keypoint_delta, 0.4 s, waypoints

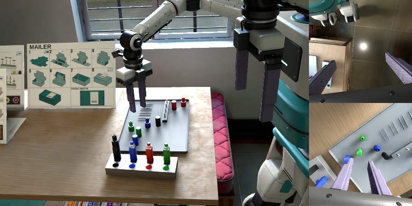R -107 669 1125, 0 100 0, 75 0 66, 38. L 188 391 661, 0 100 0, 16 0 -99, 128. Base. Camera 1591, -3 51 86, 100 7 0

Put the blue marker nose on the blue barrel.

R524556558514499489489499510 L500500500500500500500500500
